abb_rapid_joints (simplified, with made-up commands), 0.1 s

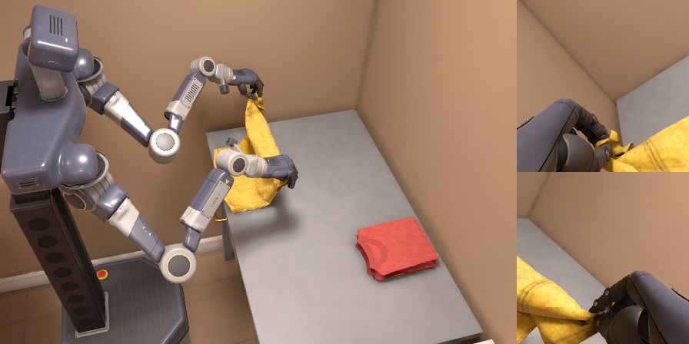R joints 37 56 -60 96 27 -68 29, 623 -140 1031, 32 6 -94, 93 17 33, 0, tips 17 47 122, 27 55 126, 3 50 125, -12 47 122, -27 49 110. L joints -38 65 73 97 -28 -66 -45, 622 267 1031, 32 4 -94, -94 -14 -33, 0, tips 16 -46 121, 20 -61 126, 5 -57 125, -13 -52 122, -27 -54 109. Torso joints 598. Base. Camera 297 -1143 2180, 16 67 -73, 97 -23 0
T_ROB_R: MoveAbsJ [36.5,55.7,-60.4,95.9,27.0,-67.9,28.9], v10, fine, tool0;
T_ROB_R: g_MoveTo 0.0;
T_ROB_R: Set_thumb [17.1,47.3,121.5];
T_ROB_R: Set_index [27.1,54.8,126.3];
T_ROB_R: Set_middle [3.2,49.8,124.6];
T_ROB_R: Set_ring [-12.3,47.0,121.6];
T_ROB_R: Set_little [-27.2,48.9,109.6];
T_ROB_L: MoveAbsJ [-38.5,65.5,73.0,97.1,-28.3,-66.2,-44.6], v10, fine, tool0;
T_ROB_L: g_MoveTo 0.0;
T_ROB_L: Set_thumb [16.3,-45.8,121.0];
T_ROB_L: Set_index [19.5,-60.5,125.8];
T_ROB_L: Set_middle [4.8,-57.3,125.0];
T_ROB_L: Set_ring [-12.6,-52.2,122.1];
T_ROB_L: Set_little [-27.2,-54.3,109.3];
Set_torso [597.8];
Set_base [0.0,0.0,0.0];

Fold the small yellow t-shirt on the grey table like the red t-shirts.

T_ROB_R: MoveAbsJ [34.7,56.4,-61.2,89.2,27.9,-63.7,28.0], v300, fine, tool0;
T_ROB_R: Set_thumb [18.3,68.4,110.3];
T_ROB_R: Set_index [19.4,36.3,117.4];
T_ROB_R: Set_middle [4.3,43.4,121.4];
T_ROB_R: Set_ring [-12.3,46.9,121.7];
T_ROB_R: Set_little [-27.1,48.9,109.7];
T_ROB_L: MoveAbsJ [-36.3,64.8,73.4,90.6,-28.5,-62.1,-43.1], v300, fine, tool0;
T_ROB_L: Set_thumb [18.1,-65.8,110.8];
T_ROB_L: Set_index [19.7,-42.4,118.3];
T_ROB_L: Set_middle [4.7,-49.5,121.4];
T_ROB_L: Set_ring [-12.6,-52.9,122.1];
T_ROB_L: Set_little [-27.3,-54.2,109.3];
